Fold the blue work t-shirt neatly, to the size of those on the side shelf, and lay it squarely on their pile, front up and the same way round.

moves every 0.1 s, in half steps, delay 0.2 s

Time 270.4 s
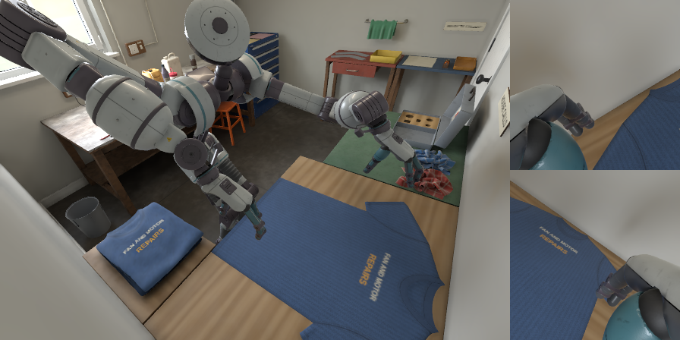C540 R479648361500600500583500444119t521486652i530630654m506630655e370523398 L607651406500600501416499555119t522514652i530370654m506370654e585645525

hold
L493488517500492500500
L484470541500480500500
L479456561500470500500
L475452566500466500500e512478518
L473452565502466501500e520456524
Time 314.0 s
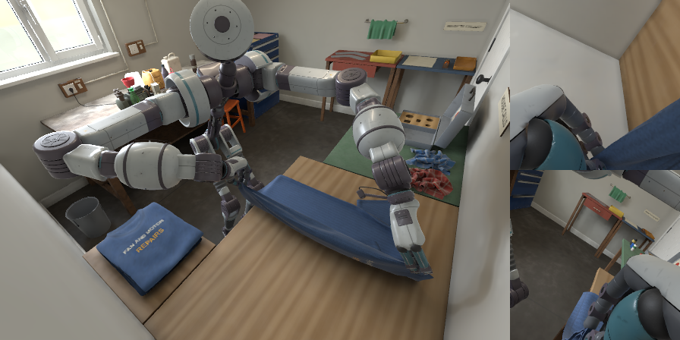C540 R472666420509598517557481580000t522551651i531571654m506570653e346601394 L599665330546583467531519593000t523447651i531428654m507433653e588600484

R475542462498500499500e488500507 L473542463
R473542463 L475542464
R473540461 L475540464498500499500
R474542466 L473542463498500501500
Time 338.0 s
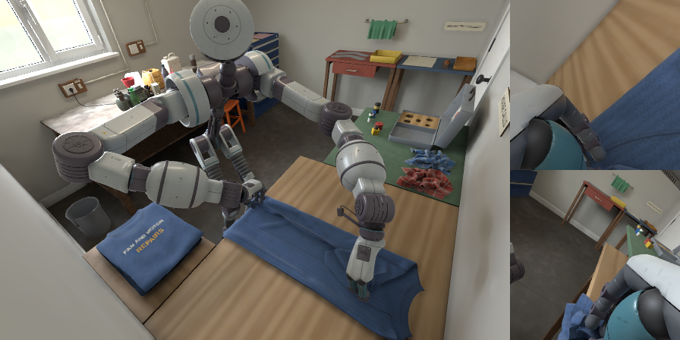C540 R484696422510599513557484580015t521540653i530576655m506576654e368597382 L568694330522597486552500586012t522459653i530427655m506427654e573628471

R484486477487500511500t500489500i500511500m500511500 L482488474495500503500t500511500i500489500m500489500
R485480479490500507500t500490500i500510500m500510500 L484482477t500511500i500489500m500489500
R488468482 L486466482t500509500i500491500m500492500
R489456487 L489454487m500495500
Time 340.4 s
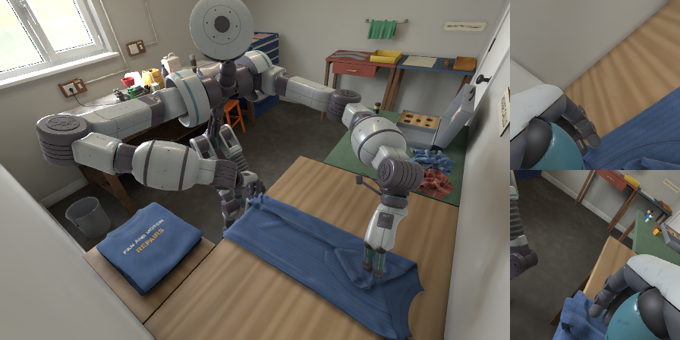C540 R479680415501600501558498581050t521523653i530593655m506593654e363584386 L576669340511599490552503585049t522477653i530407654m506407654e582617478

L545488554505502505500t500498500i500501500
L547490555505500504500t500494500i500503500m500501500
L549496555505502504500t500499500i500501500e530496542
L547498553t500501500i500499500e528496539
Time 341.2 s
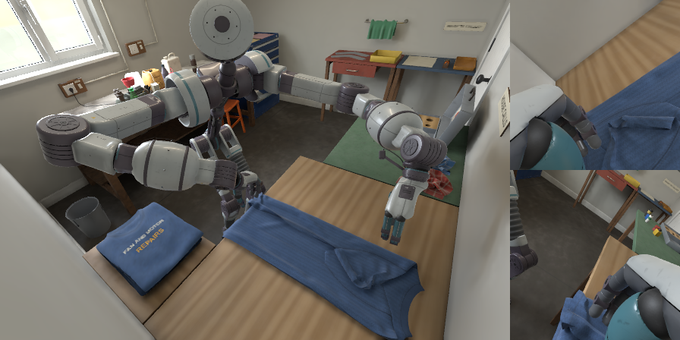C540 R479680415501600501558498581050t521523653i530593655m506593654e363584386 L596665363506600496554500584047t522476653i530408654m506409654e596617495

L532502534501502502500
L524502525
L515502514
hold
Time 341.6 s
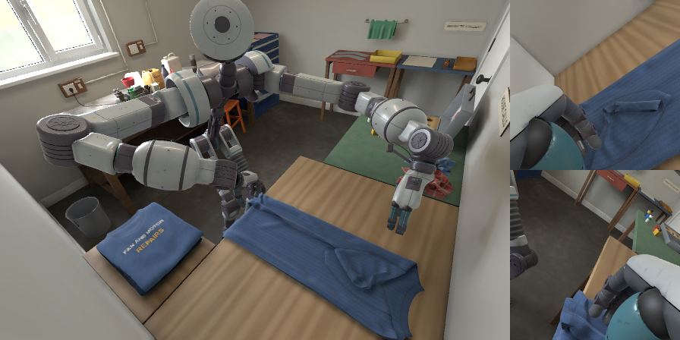C540 R479680415501600501558498581050t521523653i530593655m506593654e363584386 L604666371504600496555501584047t522476653i530408654m506409654e600618503

hold
L500500500
hold
R503500503t500501500i500499500m500499500 L497500497500502500500t500499500
R509498507 L488502490t500495500i500503500m500501500
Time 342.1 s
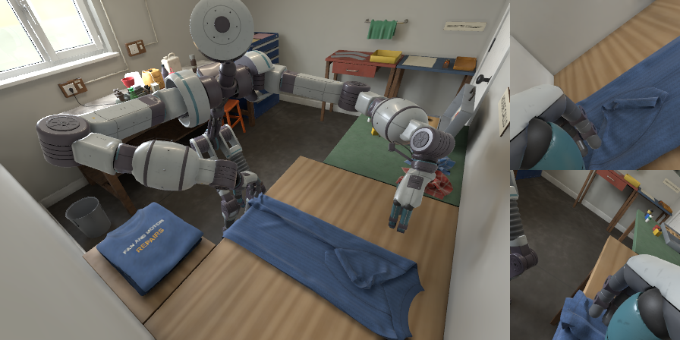C540 R479680415501600501558498581050t521523653i530593655m506593654e363584386 L605666372504600497555500584047t522476653i530408654m506409654e601619504

R515498513499504502500t500503500i500497500m500497500 L479504479499502502500t500497500m500502500
R520498516499506502500t501506500m500499500 L471506471499504504500t500493499i500504500m500502500e485500473
R527498522498508501500t500502500m500499500 L462508464499506504500t499500500i500501500m500501500
R534498528498510499500t500503500i500496500m500496500 L458510457497508503500t500499500i500502500m500503500
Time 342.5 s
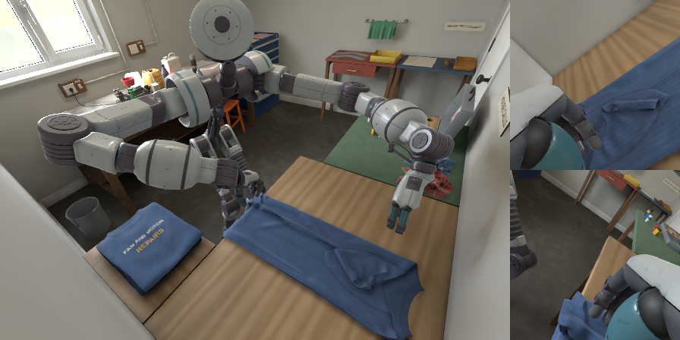C540 R480680416501600501559499581047t521524653i530592655m506592654e365583386 L603667371504600497556501583042t522473653i530411654m506409654e600619502

R537498531498512499500t500504500i500495500m500495500 L451514453496508505500t500495499i500504499
R536500529500512500500i500495500m500495500 L451514453496508505500t500500501i500501500m500501500
R532502528499512502500t500505500i500495500m500495500 L452516455496508505500t500498500i500503500m500502500
R530506527498512501500t500505500i500495500m500495500 L456518457496508505500t500498501i500503501m500504501e467508455
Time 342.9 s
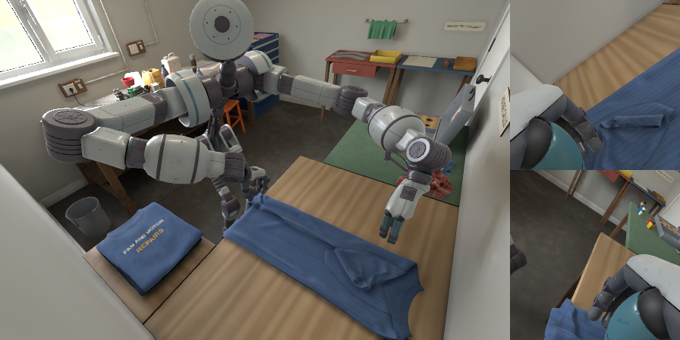C540 R487680421500600499565501576039t521529653i530587655m506588654e373579384 L594669362500600495560504580036t521470653i530414654m506412654e594621494

R528508525498510499500t500505500i500495500m500495500 L461522460496508505500t500496500m500504500
R525510522500508500500t500504500i500495500m500495500 L464522465496508505500t500496500i500504500m500505500
R518516516500508500500t500505500i500495500m500495500 L467530470497506503500t500495500i500505500m500506500
R515520513t500505500i500496500m500495500 L471532471497506503500
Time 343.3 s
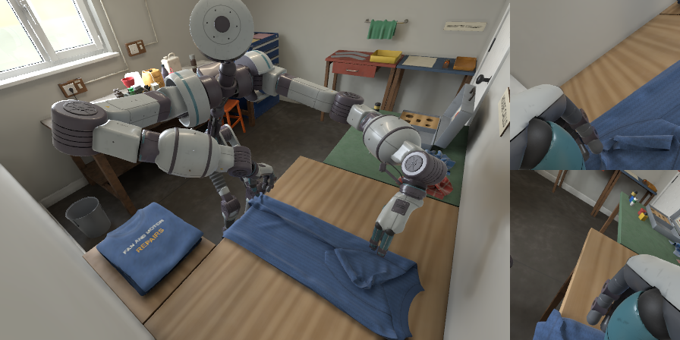C540 R494680426498600498571503571026t522535653i530581655m506582654e383573382 L584672353495600493564508576030t522467653i530417655m506416655e587623484

R512526510499504498500t500506498i500495498m500498499 L475536476497506503500t500496500i500505500m500505500
R509532507t501514496i500490497m500496498 L481540480t500496499i500504499m500502499
R503536503t500501500i500499500m500499500 L487548486t501487496i500509497m500505498
R500538500500500500500t500504499i500498500m500498500 L492552492500502500500t500501500i500501500m500501500
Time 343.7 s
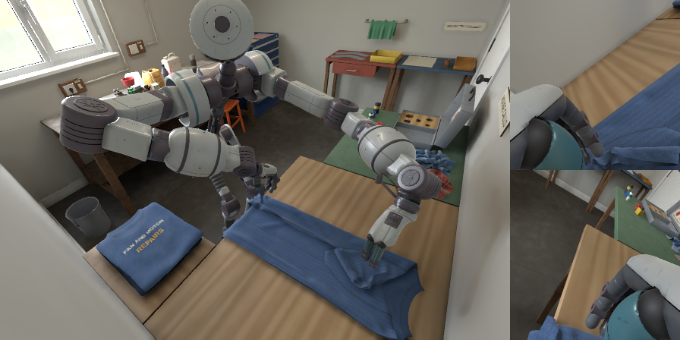C540 R497685429498600498574503568015t522541653i530575654m506576654e390571381 L578679347492599492568512573019t522462653i530422655m506422655e580627477

R499538498t500508497i500495498m500497499 L497550497t500496499i500503500m500502500
R499534498t499495501i500503501m500501501 L498546499t500492497i500506498m500503499e490516497
R496528499 L499538502t499503501i500498500m500500501e496512501
R496520499 L504526501t499506502i500495501m500498501
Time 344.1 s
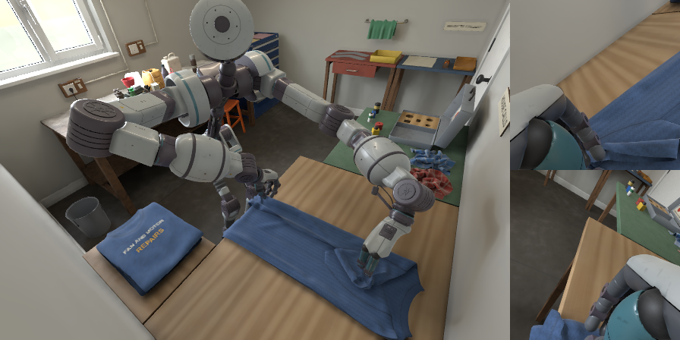C540 R498692429498600498574503567002t522549651i530570653m506574653e394574379 L576689346491599492569512572011t522457652i530427654m506425654e575632474

R498516499 L502520501
R500514500 L502518501i500498501m500499500
R501512498 L500514500
R501510498i500501500 L500512500
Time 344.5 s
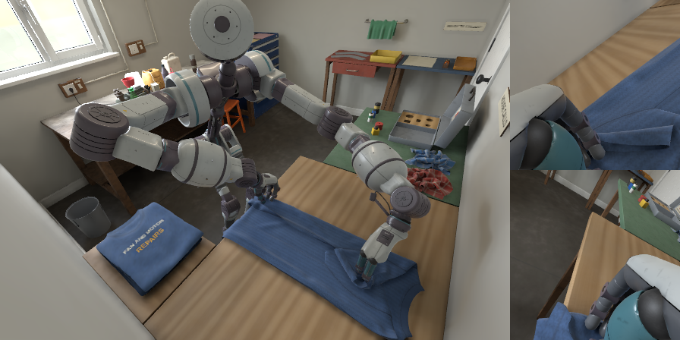C540 R497697429498600498574503567013t521541653i530574654m506575655e396576379 L576695346491599492569512572013t521458653i530425654m506425655e574634474

R500508500
hold
L500502500
Ri501502501
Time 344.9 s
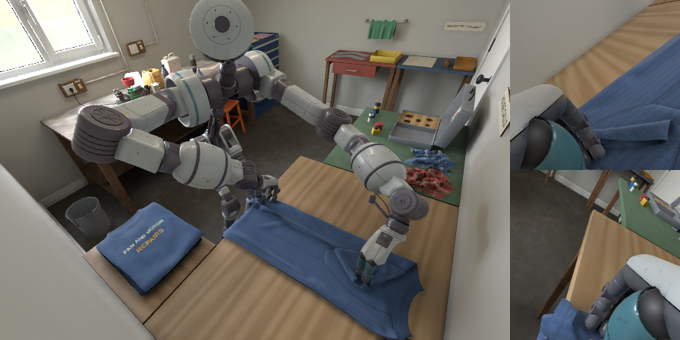C540 R497699429498600498574503567014t521541653i530574654m506575654e396577378 L576698346491599492569512572014t521459653i530425655m506425654e573635473

Lt501501501
Rt501500501
R498504499t501495501i500506501m500504500 L498502499t501505501i500496500m500497500
R495504496i500507500m500505500 L497504495502500499500t501506500m500496500
R493502494502500499500 L494504492503500497500i500498500m500498500
R492502492t500493500i500509501m500507501 L492502492504500495500t501509500i500496500m500496500
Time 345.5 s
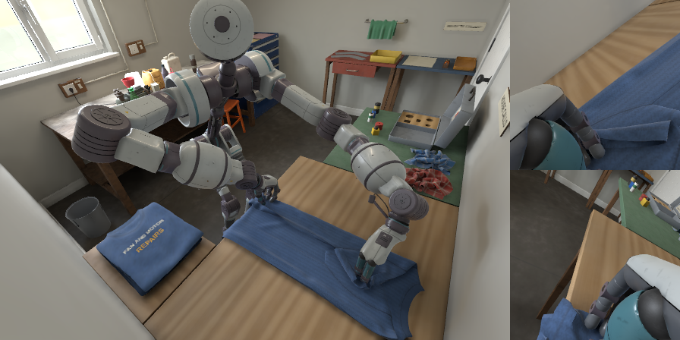C540 R497699429498600498574503567016t522539654i530576654m506577654e396577378 L576697346492599492569512572017t521460653i530423654m506423654e573635473

R492504492t500495500i500506501m500504501 L492502492t501506500i500498500m500498500
R491502493t500491499i500508500m500506500 L492502492502500499500t501509500i500495500m500494500
R493502494t500494500i500504500m500503500 L494504492502500499500t501505500i500497500m500497500
R492504492t500491500i500507500m500506500 L492502492503500497500t501508500i500494500m500494500
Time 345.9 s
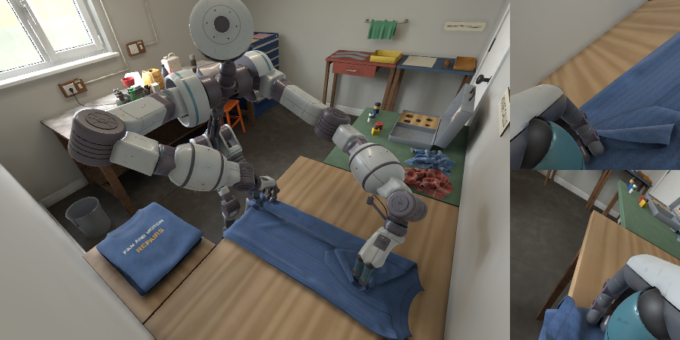C540 R496699427499600499574501567029t522534653i530584655m506583655e392579378 L574698344494600494569508572027t521467653i530419654m506419654e571634471

R492504492t499495500m500505500 L492502492t501505501i500496500m500497500
R492502492500500500500t499492500i499507500m500508500 L492502492t501508501i500494500m500493500
R491502493 L494502492502498501500
R491502493t500489500i500508500m500508500 L494502492t502507500i500494500m500492500
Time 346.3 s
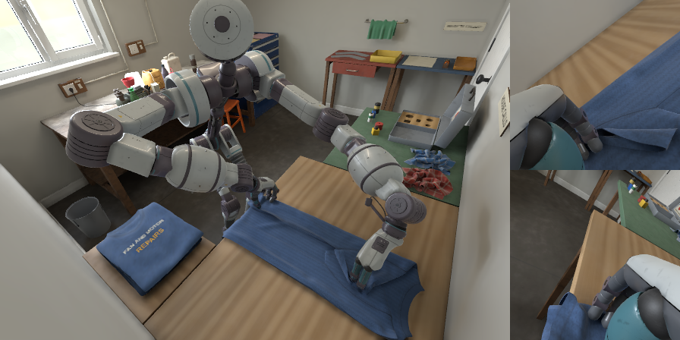C540 R494699426499600499574501567041t521528653i530590655m506590654e390580379 L573698343496600495569506572040t521474653i530414654m506414654e568633468

R492502492 L494502490501500498500t502504500i500497500m500497500
R492502492t500489500i500508499m500508500 L492502492t502506500i500494500m500496500
R493502494t500491500 L492502492
R493502494t501489500i500508500m500508500 L494504492t501506499i500491500m500494500
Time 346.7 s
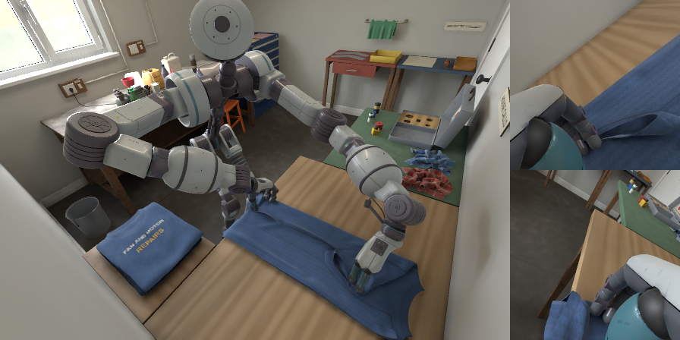C540 R493699425499600499574501567059t521519653i530598655m506598654e387581379 L572698341497600496569505572053t522481653i530409654m506407654e566632466

R494502492m500507500 L494502492502500501500t501503500i500494501
R492502492t501493500i500508500m500509500 L492502492t501505500i500493501m500492501
R492502492t500500501m500507500 L490502491t501503500i500497500
R493502494t500499501i500508500m500509500 L492502492t501505500i500496499m500494500
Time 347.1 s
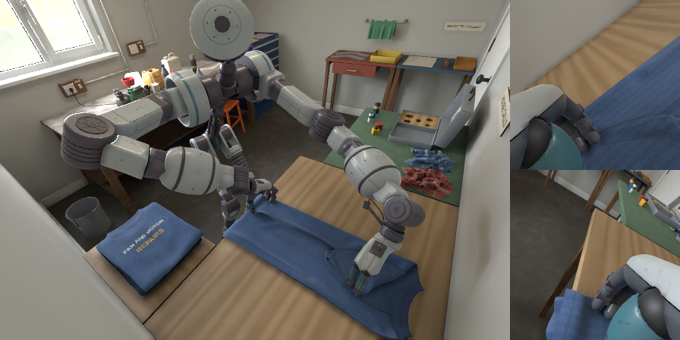C540 R491699423499600499574501567078t522508653i529606654m506606654e384582379 L570698340497600497569504572066t522487653i530400655m506402654e563631464

R495502495500500500500t500497501i501509500m500511500 L494502492t501502500m500497500
Rt500494500i501510500m500512500 L494502492501500498500t501504500i500495500m500494500
Ri501507499 L494502492t500501500i500497500
L493502490t500504500i500495500m500492499
